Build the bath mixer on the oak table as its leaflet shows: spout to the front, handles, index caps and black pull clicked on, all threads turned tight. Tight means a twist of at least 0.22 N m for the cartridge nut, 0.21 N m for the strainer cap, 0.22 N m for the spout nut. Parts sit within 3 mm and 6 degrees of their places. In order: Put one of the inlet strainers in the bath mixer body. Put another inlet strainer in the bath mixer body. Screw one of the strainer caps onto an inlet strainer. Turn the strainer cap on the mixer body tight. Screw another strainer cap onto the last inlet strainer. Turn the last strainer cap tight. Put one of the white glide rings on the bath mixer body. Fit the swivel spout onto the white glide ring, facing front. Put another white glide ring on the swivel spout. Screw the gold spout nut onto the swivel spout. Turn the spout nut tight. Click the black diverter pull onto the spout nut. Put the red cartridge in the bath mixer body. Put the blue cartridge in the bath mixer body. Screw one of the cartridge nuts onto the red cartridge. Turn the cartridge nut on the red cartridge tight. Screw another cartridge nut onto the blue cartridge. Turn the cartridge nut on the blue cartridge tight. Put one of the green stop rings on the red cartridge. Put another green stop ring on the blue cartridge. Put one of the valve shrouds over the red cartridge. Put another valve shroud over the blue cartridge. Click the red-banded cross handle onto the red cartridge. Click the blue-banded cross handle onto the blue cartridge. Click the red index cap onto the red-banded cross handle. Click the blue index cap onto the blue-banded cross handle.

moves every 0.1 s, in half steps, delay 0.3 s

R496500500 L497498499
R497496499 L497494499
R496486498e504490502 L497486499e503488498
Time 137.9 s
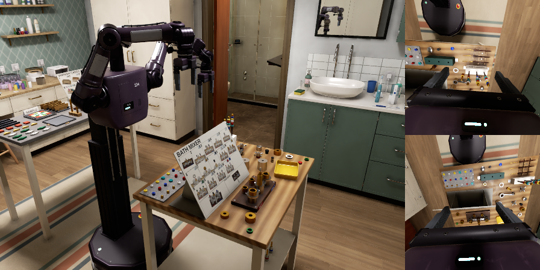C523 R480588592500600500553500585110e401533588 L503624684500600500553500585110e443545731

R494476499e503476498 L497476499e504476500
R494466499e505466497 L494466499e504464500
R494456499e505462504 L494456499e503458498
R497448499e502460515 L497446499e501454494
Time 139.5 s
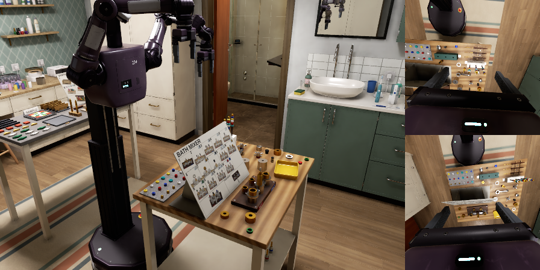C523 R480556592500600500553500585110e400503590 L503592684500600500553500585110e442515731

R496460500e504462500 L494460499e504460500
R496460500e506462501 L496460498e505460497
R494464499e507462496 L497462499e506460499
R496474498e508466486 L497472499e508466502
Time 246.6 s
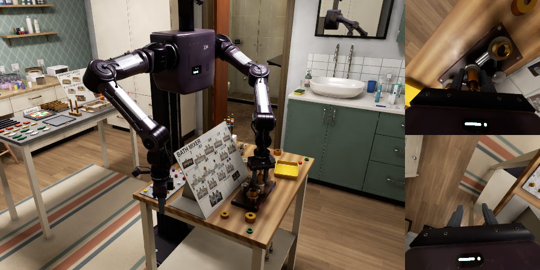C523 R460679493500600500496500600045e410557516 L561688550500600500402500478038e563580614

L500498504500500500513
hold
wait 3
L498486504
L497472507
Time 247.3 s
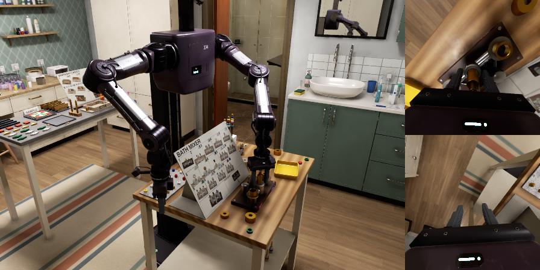C523 R460679493500600500496500600045e410557516 L561688550500600500402500478051e563580614

R499498503 L501458521
L505452542
L511458571
L515470595500498500500
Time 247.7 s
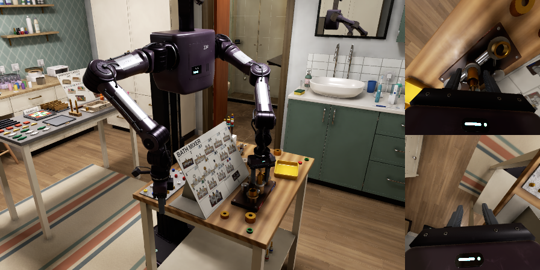C523 R460679493500600500496500600045e410557516 L561684551500600500402500478051e568577617

L514484609500488500500
L512494613500472500503
L501500608501448502500
L493502599501424502500e525514586
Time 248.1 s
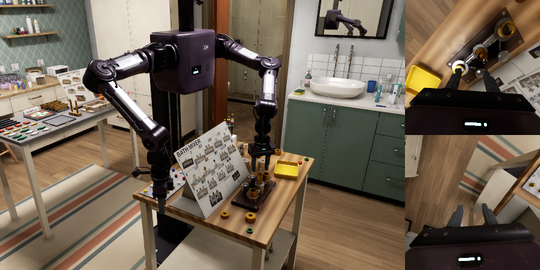C523 R460679493500600500496500600045e410558516 L564676567501600500403501476051e583573634

L484502588500414500500e516514575
L477502580500412500500
L473500574500412500500
L470500569500412500500
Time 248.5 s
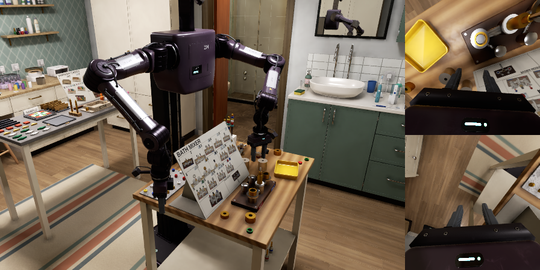C523 R460679493500600500496500600045e410558516 L564676590500600500423500436054e589575654

L463502566501410502500
L459502563501410502500
L457504563500410500500e492516543
L454510562500410500500e491516541
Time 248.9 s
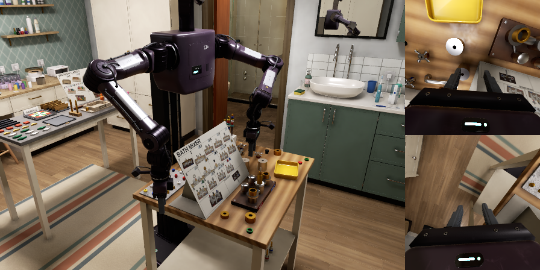C523 R460679493500600500496500600045e410558516 L558676606500600500481500402054e589580668

L451522561500412500500e484526543
L453536560500414500500e480530543
L464550548500426500500e481528533
L478558533500444500500
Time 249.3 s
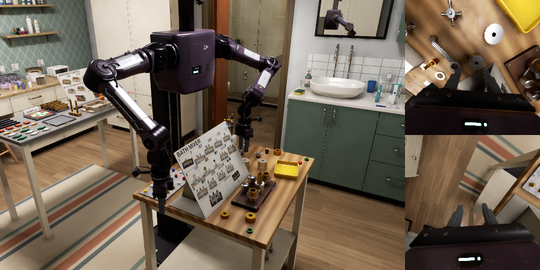C523 R460679493500600500496500600045e410558516 L548678619500600500548500412054e587585679

L489548516500468500500
L497532507
L499516503
hold
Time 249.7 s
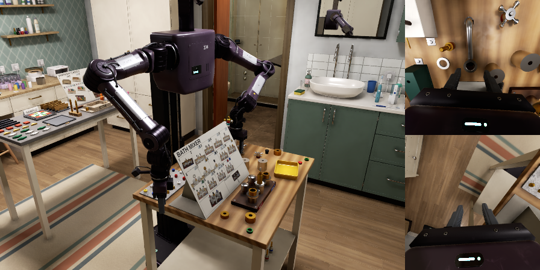C523 R460679493500600500496500600045e410558516 L541689628500600500585500447054e582591684

hold
hold
hold
hold
hold
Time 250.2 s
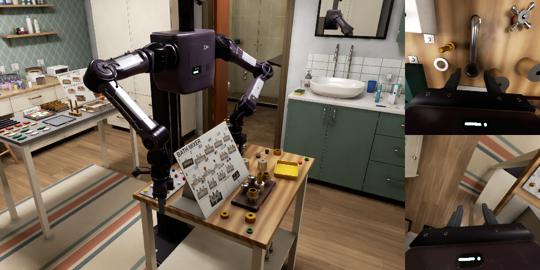C523 R460679493500600500496500600045e410558516 L541693628500600500585500448054e582591684

hold
L498500501
L497500499
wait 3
L500508504
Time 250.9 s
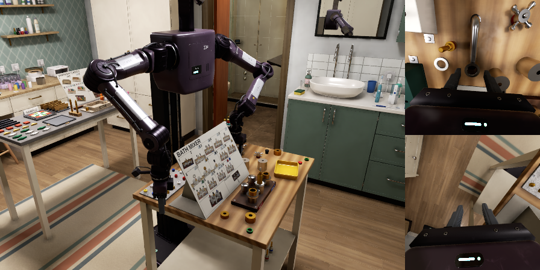C523 R460679493500600500496500600045e410558516 L541693628500600500585500448054e582591684

L499518503
L499526503
L499530503
L501526502
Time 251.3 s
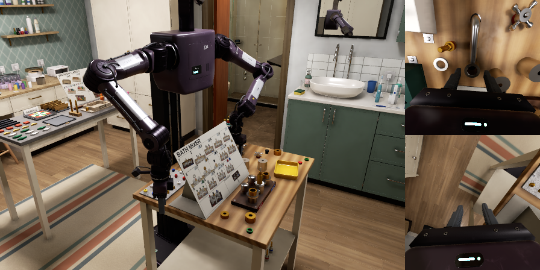C523 R460679493500600500496500600045e410558516 L541694628500600500585500448054e582592684

L498516501
L498508501
L499502503
hold
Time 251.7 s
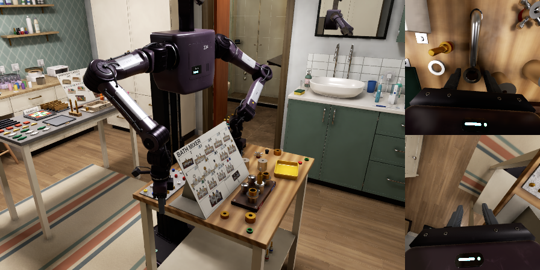C523 R460679493500600500496500600045e410558516 L541700628500600500585500448054e580594683

L499498503500500500478
hold
L501500502
hold
hold
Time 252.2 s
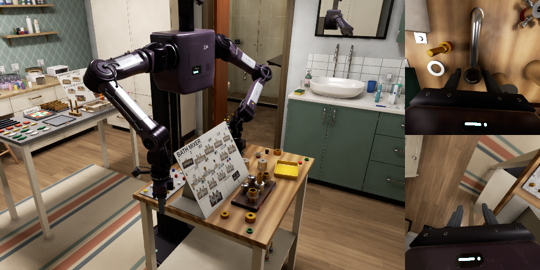C523 R460679493500600500496500600045e410558516 L540700628500600500585500448054e580594683

hold
hold
hold
hold
